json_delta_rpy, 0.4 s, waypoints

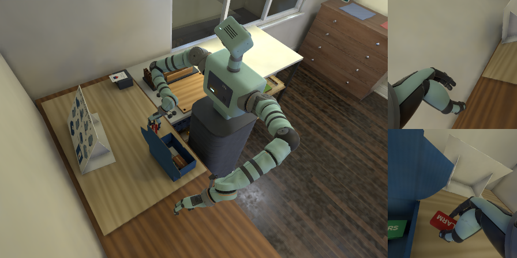R 398 -160 922, 19 28 -94, 84 -55 1, 21, tips 13 15 105, 13 58 105, 5 38 53. L 584 397 1147, 28 -7 -96, -89 34 -29, 40, tips 13 -13 105, 18 -66 105, 4 -65 105. Base. Camera 791 614 2050, -42 -45 -79, -80 59 9

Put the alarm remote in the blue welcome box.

{"right": {"position": {"x": -36.3, "y": 71.5, "z": 5.5}, "rotation": {"roll": 0.6, "pitch": 0.5, "yaw": 16.9}, "grip": 0.08, "thumb": {"thumb_x": 2.0, "thumb_y": 16.0, "thumb_z": -3.0}, "index": {"index_x": 2.0, "index_y": -15.0, "index_z": -4.0}, "middle": {"middle_x": 0.0, "middle_y": 0.0, "middle_z": -0.1}}, "left": {"position": {"x": 0.3, "y": 0.1, "z": -0.2}, "thumb": {"thumb_x": 0.1, "thumb_y": 0.1, "thumb_z": 0.0}, "index": {"index_x": -0.1, "index_y": 0.5, "index_z": 0.0}, "middle": {"middle_x": 0.0, "middle_y": -0.4, "middle_z": 0.3}}, "base": {"forward": 0.1, "left": 0.0, "turn_left": 0.0}}
